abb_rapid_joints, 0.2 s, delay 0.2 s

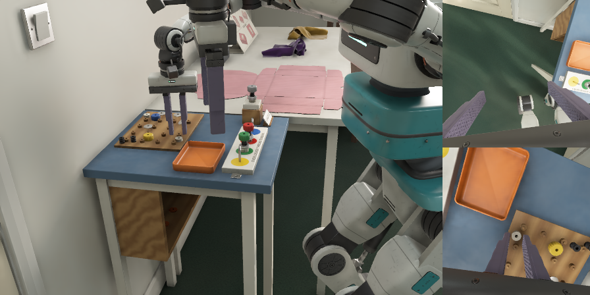R joints 101 36 -117 77 -76 73 134, 550 -252 43, 0 1 -100, 99 -13 -1, 26. L joints 118 33 -98 87 -67 98 -126, 481 166 258, 0 0 -100, 0 -100 0, 128. Torso joints 280. Base. Camera 544 917 561, -9 -89 -45, -99 12 -4
T_ROB_R: MoveAbsJ [101.1,36.0,-116.7,76.8,-75.7,72.8,134.0], vmax, fine, tool0;
T_ROB_R: g_MoveTo 25.9;
T_ROB_L: MoveAbsJ [117.6,33.1,-98.5,87.0,-67.3,98.0,-126.2], vmax, fine, tool0;
T_ROB_L: g_MoveTo 128.0;
Set_torso [279.7];
Set_base [0.0,0.0,0.0];

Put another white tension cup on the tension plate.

T_ROB_R: MoveAbsJ [100.3,35.9,-116.9,76.8,-76.2,71.9,134.2], vmax, fine, tool0;
